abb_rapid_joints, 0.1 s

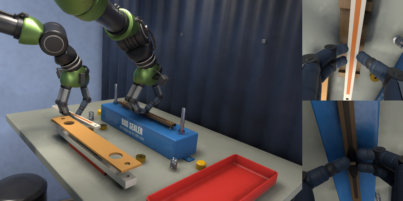R joints -27 19 54 -25 -42 -138, 568 -7 74, -4 0 -100, -100 1 4, 9, tips 0 -12 128, 12 14 130, -12 14 130. L joints -14 -10 85 -20 -40 -148, 423 158 46, -4 0 -100, 99 11 -4, 12, tips 0 15 144, 12 -15 146, -12 -15 146. Torso joints 835. Base. Camera 83 -554 313, 66 71 -26, 74 -67 7
T_ROB_R: MoveAbsJ [-26.8,19.1,54.3,-25.2,-41.6,-138.3], vmax, fine, tool0;
T_ROB_R: g_MoveTo 8.6;
T_ROB_R: Set_thumb [0.0,-12.2,127.9];
T_ROB_R: Set_index [11.5,13.5,130.1];
T_ROB_R: Set_middle [-11.5,13.5,130.3];
T_ROB_L: MoveAbsJ [-14.2,-10.4,84.8,-19.8,-40.1,-148.0], vmax, fine, tool0;
T_ROB_L: g_MoveTo 12.3;
T_ROB_L: Set_thumb [0.0,14.6,144.4];
T_ROB_L: Set_index [11.5,-14.7,146.2];
T_ROB_L: Set_middle [-11.5,-15.0,146.0];
Set_torso [835.2];
Set_base [0.0,0.0,0.0];

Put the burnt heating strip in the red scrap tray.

T_ROB_R: MoveAbsJ [-26.5,15.9,66.6,-22.1,-50.3,-142.5], vmax, fine, tool0;
T_ROB_R: g_MoveTo 0.0;
T_ROB_R: Set_thumb [0.0,-2.6,122.1];
T_ROB_R: Set_index [11.5,5.3,126.1];
T_ROB_R: Set_middle [-11.5,4.4,125.5];
T_ROB_L: MoveAbsJ [-16.5,-8.6,86.9,-19.3,-44.5,-148.1], vmax, fine, tool0;
T_ROB_L: g_MoveTo 0.0;
T_ROB_L: Set_thumb [0.0,-1.5,137.5];
T_ROB_L: Set_index [11.5,0.7,140.3];
T_ROB_L: Set_middle [-11.5,-1.2,140.2];
Set_base [-0.1,0.2,0.0];
